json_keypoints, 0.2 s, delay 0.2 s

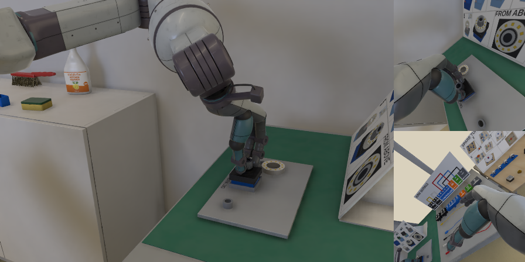R 701 -41 281, -9 93 -36, 93 -5 -36, 119, tips 21 -14 152, 30 130 154, 6 130 155. L 477 633 65, 0 0 -100, 27 -96 0, 20, tips 22 -37 153, 34 -78 154, 9 -77 154. Camera 942 123 406, -72 59 -37, 64 76 -4
{"right": {"points": [711.5, -152.6, 324.4, 636.0, -37.6, 306.8, 765.3, -44.5, 256.2], "thumb": [21.3, -13.6, 151.9], "index": [30.0, 129.6, 153.6], "middle": [5.7, 130.2, 154.5]}, "left": {"points": [477.6, 632.4, 184.9, 482.7, 613.5, 64.8, 472.1, 652.0, 65.0], "thumb": [21.7, -37.4, 153.0], "index": [34.1, -78.0, 154.3], "middle": [8.8, -77.2, 154.2]}}

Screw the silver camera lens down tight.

{"right": {"points": [711.5, -152.5, 324.4, 635.9, -37.5, 306.8, 765.2, -44.4, 256.2]}, "left": {"points": [477.5, 632.6, 184.8, 482.3, 615.0, 64.7, 472.4, 650.8, 64.8], "thumb": [21.1, -39.8, 152.6], "index": [33.2, -76.0, 154.0], "middle": [8.8, -75.4, 153.9]}}
